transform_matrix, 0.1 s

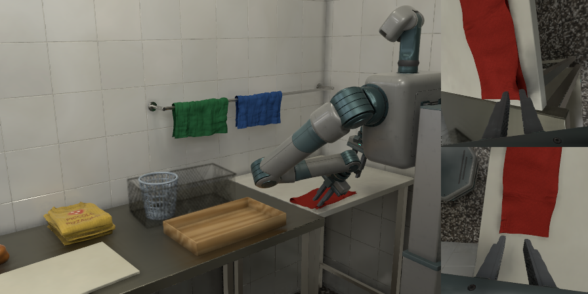R 473 -258 100, 26 3 -97, 96 10 26, 36. L 422 17 38, 59 3 -81, -81 -5 -59, 20. Base. Camera -841 1286 710, 83 -51 -24, -53 -85 -2
right matrix: -0.101 0.961 0.259 0.473 0.995 0.098 0.026 -0.258 0.000 0.260 -0.966 0.100; gripper: 0.036
left matrix: 0.064 -0.806 0.588 0.422 -0.998 -0.055 0.035 0.017 0.004 -0.589 -0.808 0.038; gripper: 0.020
base: 0.000 0.000 0.000

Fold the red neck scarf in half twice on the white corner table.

right matrix: -0.014 0.969 0.246 0.476 1.000 0.010 0.015 -0.258 0.012 0.246 -0.969 0.100
left matrix: 0.064 -0.806 0.589 0.409 -0.998 -0.055 0.035 0.015 0.004 -0.590 -0.808 0.052; gripper: 0.024
